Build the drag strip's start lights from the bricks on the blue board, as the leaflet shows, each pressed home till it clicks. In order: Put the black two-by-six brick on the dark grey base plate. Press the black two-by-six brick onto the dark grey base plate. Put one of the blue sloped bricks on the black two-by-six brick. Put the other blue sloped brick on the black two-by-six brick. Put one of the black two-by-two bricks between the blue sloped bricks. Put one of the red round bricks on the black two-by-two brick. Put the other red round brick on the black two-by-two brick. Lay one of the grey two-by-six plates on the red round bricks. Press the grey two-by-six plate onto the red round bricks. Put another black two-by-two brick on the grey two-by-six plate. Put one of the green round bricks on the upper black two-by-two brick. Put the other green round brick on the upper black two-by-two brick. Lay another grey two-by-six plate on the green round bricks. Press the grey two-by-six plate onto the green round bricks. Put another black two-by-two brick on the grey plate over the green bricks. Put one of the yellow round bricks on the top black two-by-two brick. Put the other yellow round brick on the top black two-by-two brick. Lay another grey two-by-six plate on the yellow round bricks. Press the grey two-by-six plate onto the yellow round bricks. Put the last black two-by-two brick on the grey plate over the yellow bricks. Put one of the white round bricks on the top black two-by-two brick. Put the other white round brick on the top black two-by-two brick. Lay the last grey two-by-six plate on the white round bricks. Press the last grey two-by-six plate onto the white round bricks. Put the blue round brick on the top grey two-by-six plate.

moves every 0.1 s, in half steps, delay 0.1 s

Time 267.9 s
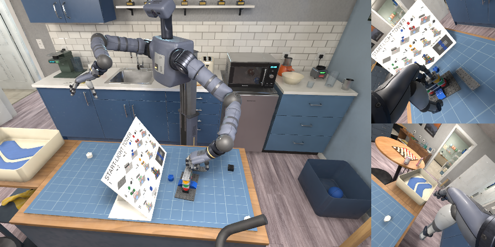C535 R364613476479598497403478489096t515488623i521606624m504606625r487607622l472604602e368561553 L514676404495600500597505478045t515495621i515412620m506456574r490460566l479461560e563620467

L498500501i501498503
L498492501
L498482501
L497474500
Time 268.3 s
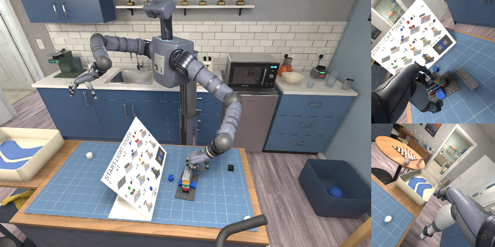C535 R364613474479598498403478489096t515488623i521606624m504606625r487607622l472604602e368561553 L514675404498600501598502478045t515495621i516413623m506456574r490460566l479461560e564619468

L494478479i499500499e497480477
L492488458
L489498445
L489506448i500501499
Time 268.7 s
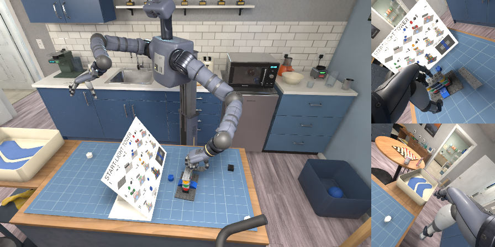C535 R364613475479598497403478489096t515488623i521606624m504606625r487607622l472604602e368561553 L513671399500600500598500478046t515495621i515411623m506456574r490460566l479461560e563616463

L492514468
L498522491
L503532500
L506542501
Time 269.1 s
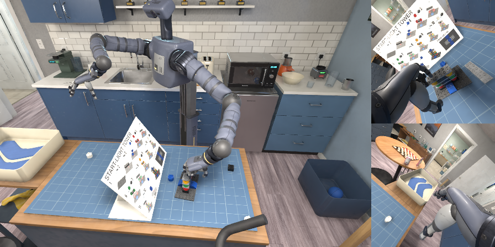C535 R364613474479598498403479489096t515488623i521606624m504606625r487607622l472604602e368561553 L511674392500600500598500479045t515495621i515412622m506456574r490460566l479461560e559615456

L507550497
L509558495i500498501
L511558494t499500500i500498502
L509552495t500499500i500498503
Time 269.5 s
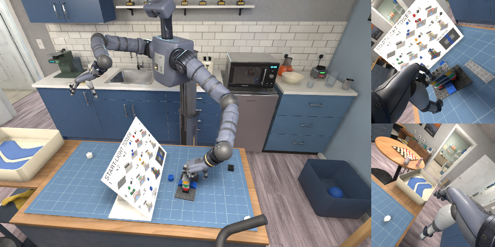C535 R364612476479598497403478489096t515488623i521606624m504606625r487607622l472604602e368561553 L511676392495600499597504478045t515495621i515413620m506456574r490460566l479461560e556617455

L506534498t501500500i500498504
L501514502t501500500e516486507
L500500503i500498504
L498490504
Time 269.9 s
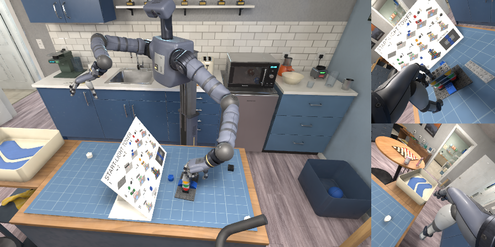C535 R364613475479598497403478489096t515488623i521606624m504606625r487607622l472604602e368561553 L512676392495600500597505478045t515494621i515413622m506456574r490460566l479461560e557616456

L498480504
L497472503
L498480501i500499499
Lt499500500i500501498
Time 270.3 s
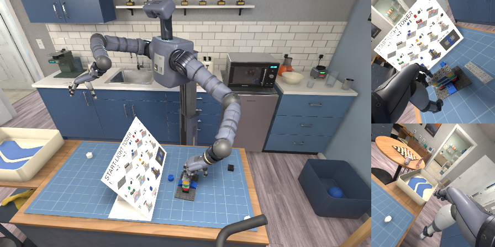C535 R364613474479598498403479489096t515488623i521606624m504606625r487607622l472604602e368561553 L511672392499600500598501479046t515494621i515411624m506456574r490460566l479461560e559614456

Lt498500500
hold
hold
hold
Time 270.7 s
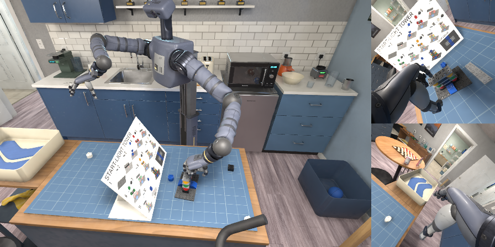C535 R364613474479598497403478489096t515488623i521606624m504606625r487607622l472604602e368561553 L511671392500600500598500479045t514494621i515412622m506456574r490460566l479461560e559614456

hold
Lt501502501i500498501
Lt502507502i500492502
Lt502513503i500486502
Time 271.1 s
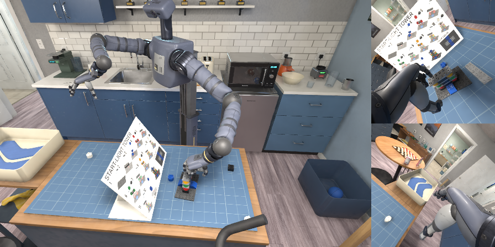C535 R364613475479598497403478489096t515488623i521606624m504606625r487607622l472604602e368561553 L511671392500600500598500479046t514495621i515411622m506456574r490460566l479461560e559614456

Lt503515501i500487501
Lt501510499i501492499
Lt499505499
hold
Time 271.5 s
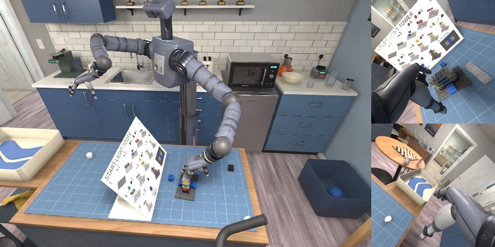C535 R364613474479598497403478489096t515488623i521606624m504606625r487607622l472604602e368561553 L511671392500600500598500479069t517510624i515396624m506456574r490460566l479461560e559614456

hold
hold
hold
L501482502t500496501i499503500
L503464503t500489501i499511500
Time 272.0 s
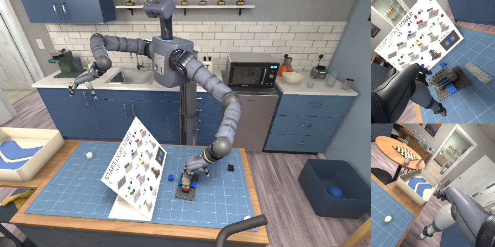C535 R364613474479598497403479489096t515488623i521606624m504606625r487607622l472604602e368561553 L511671392500600500598500479069t515512623i516399625m506456574r490460566l479461560e559614456

L509450505497494503500t500486501
L523448512493486508500t500487500i500506499
L550462527487472516500t500488500i500508499
L577482541479456519500t500487500i500511500
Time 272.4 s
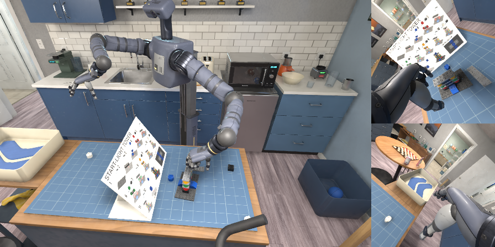C535 R364613474479598498403479489096t515488623i521606624m504606625r487607622l472604602e368561553 L515661394496600496599504486048t515497624i515410626m506456574r490460566l479461560e563614461

L594508556471440518500t500494500i500506500e533566669
L597528566466430515500t500488500i501509500m500500499r500500499l500500499
L582550570467424506500t500497500i500503500m500500501r499500500l500499500
L564568569473422496500t500497500l500499500
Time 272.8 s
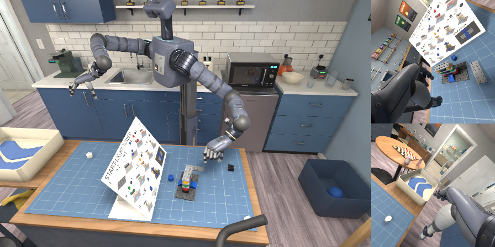C535 R364613474479598498403478489096t515488623i521606624m504606625r487607622l472604602e368561553 L535664405491595471594518529030t515484624i515422626m506456574r490460566l479461559e569627495

L558574566495420494500t500501500m500500501l500500501
L566574560517418499500e450528594
L577566551534420511500r501500500e464522547
L582558544542426523500e479516515
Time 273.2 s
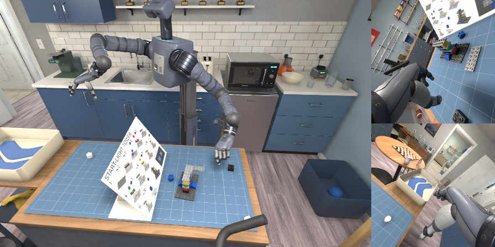C535 R364613475479598497403479489096t515488623i521606624m504606625r487607622l472604602e368561553 L549679418512596473561514578030t515484624i515422625m506457575r489460566l479461560e559637526

L572548535536438525500
L553536527525454521500
L528518516513474513500
hold
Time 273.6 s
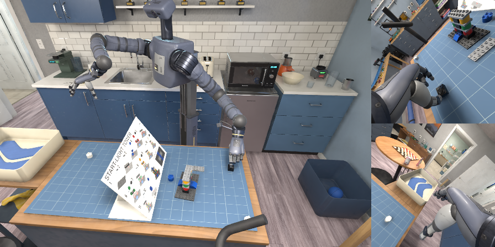C535 R364613474479598497403478489096t515488623i521606624m504606625r487607622l472604602e368561553 L563688426501600499523501597030t515484624i515422625m506457575r490460566l479461560e556640527

hold
hold
L500500500500500500500
hold
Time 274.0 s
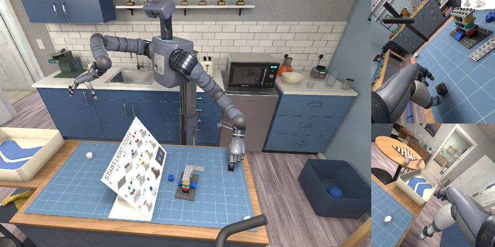C535 R364613474479598497403479489096t515488623i521606624m504606625r487607622l472604602e368561553 L563688426500600500521500598030t515484624i515422625m506457575r490460566l479461560e555640527

L500500500
hold
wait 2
L502520499
L502542496t500496500i500504500
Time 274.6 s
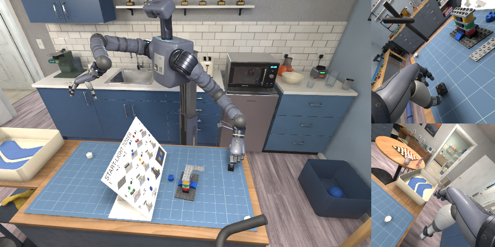C535 R364613474479598497403479489096t515488623i521606624m504606625r487607622l472604602e368561553 L563688426500600500521500598030t515484624i515422625m506457575r490460566l479461560e555640527

L500548497t501491499i501509499m500500499r500500499l500500499
L499540498t500497500i500503500r499500500
L500522500t500496500i500505500
Lt499498500i499503500
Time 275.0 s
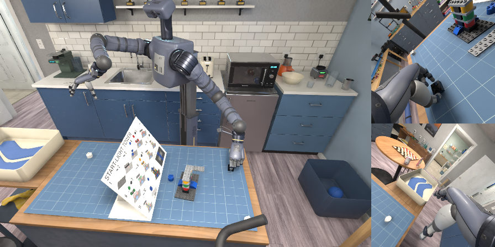C535 R364613474479598497403479489096t515488623i521606624m504606625r487607622l472604602e368561553 L563697426500600500521500598021t516478624i515428625m506457574r490460566l479461559e553642526

L498500501t500496500i500505500
Lt500496500i500505500
L500500500t500496500i500505500m500500501
Lt500494499i501507499
